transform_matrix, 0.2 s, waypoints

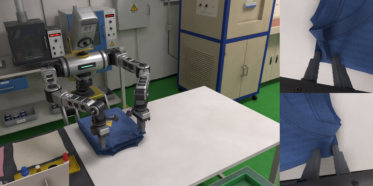R 595 -128 63, 0 0 -100, 100 4 0, 24. L 582 110 63, 0 0 -100, -100 -5 0, 24. Base. Camera 1626 -477 854, -79 44 -43, 50 86 -3
right matrix: -0.037 0.999 -0.003 0.595 0.999 0.037 0.000 -0.128 0.000 -0.003 -1.000 0.063; gripper: 0.024
left matrix: 0.045 -0.999 0.003 0.582 -0.999 -0.045 -0.001 0.110 0.001 -0.003 -1.000 0.063; gripper: 0.024
base: 0.000 0.000 0.000

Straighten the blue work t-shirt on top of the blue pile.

right matrix: -0.037 0.999 -0.003 0.595 0.999 0.037 0.000 -0.128 0.000 -0.003 -1.000 0.062; gripper: 0.021
left matrix: 0.045 -0.999 0.004 0.582 -0.999 -0.045 -0.003 0.110 0.003 -0.004 -1.000 0.063; gripper: 0.021
base: 0.000 0.000 -0.001
